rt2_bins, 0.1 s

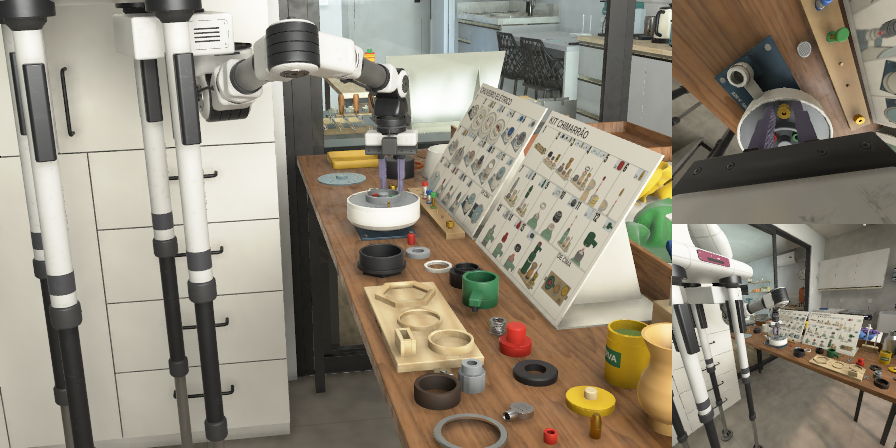R 561 -160 84, 0 -1 -100, 81 -59 1, 26. Base. Camera -273 -1662 527, 40 87 -29, 90 -43 -3

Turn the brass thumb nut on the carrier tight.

0 128 128 128 128 128 127 181 128 128 128
